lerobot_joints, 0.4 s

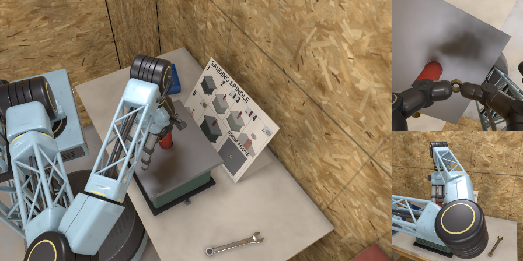R joints 91 90 118 138 -68 109 -160, 392 -197 331, -1 -1 -100, -86 -50 1, 9, tips 0 -19 158, 30 95 176, 0 14 160, -30 95 176. Torso joints 505. Camera 265 -768 1183, 23 53 -81, 93 -37 2
{"j1.pos": 91.3, "j2.pos": 89.9, "j3.pos": 118.4, "j4.pos": 137.8, "j5.pos": -68.1, "j6.pos": 109.2, "j7.pos": -160.1, "grip.pos": 6, "thumb_x.pos": 0.0, "thumb_y.pos": -19.1, "thumb_z.pos": 158.1, "index_x.pos": 30.3, "index_y.pos": 94.9, "index_z.pos": 176.4, "middle_x.pos": 0.0, "middle_y.pos": 13.6, "middle_z.pos": 160.1, "ring_x.pos": -30.3, "ring_y.pos": 95.4, "ring_z.pos": 176.0, "t1.pos": 505.1}

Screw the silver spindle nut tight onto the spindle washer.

{"j1.pos": 84.0, "j2.pos": 85.3, "j3.pos": 119.2, "j4.pos": 136.9, "j5.pos": -64.7, "j6.pos": 105.9, "j7.pos": -162.8, "grip.pos": 0, "thumb_x.pos": 0.0, "thumb_y.pos": -14.3, "thumb_z.pos": 155.8, "index_x.pos": 30.3, "index_y.pos": 94.8, "index_z.pos": 176.5, "middle_x.pos": 0.0, "middle_y.pos": 6.6, "middle_z.pos": 156.8, "ring_x.pos": -30.3, "ring_y.pos": 95.1, "ring_z.pos": 176.2, "t1.pos": 506.5}
